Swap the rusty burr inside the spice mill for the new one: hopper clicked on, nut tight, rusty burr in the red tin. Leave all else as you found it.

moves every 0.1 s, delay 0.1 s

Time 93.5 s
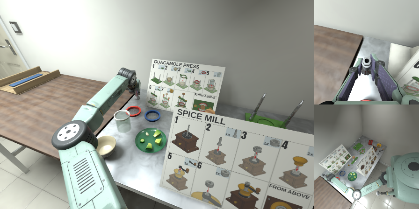C537 R468612443504573568600500494020e440579315 E493537

R517452481500503499500
R519453478500503499500
R520456476500503500500
R521457475500504500500
R523457473500504499500
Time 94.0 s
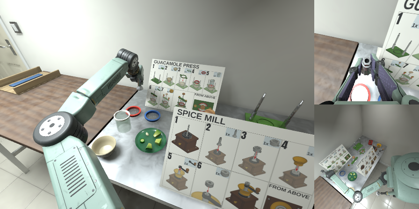C537 R476588433508573568599500489020e437568311 E493537

R523458473499504499500
R524459472499504499500
R523461472500504500500
R524460471500504500500e500483493
R525459471500504499500
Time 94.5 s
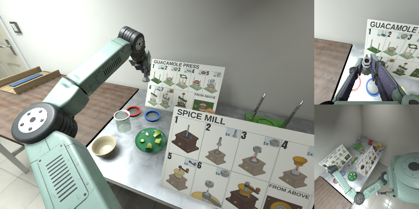C537 R487567419513574567598499482020e435557306 E493537

R525462472500503499500
R523464474500502500500
R521465475500502500500
R516473481
R511481487500501499500
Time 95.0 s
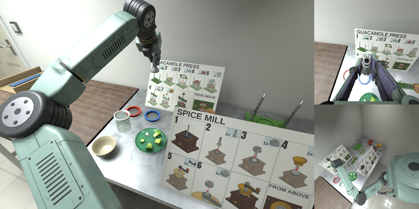C537 R499548405516573566597499477020e437547304 E493537

R505491494
R501496498500501500500
R500499500
hold
B499499499
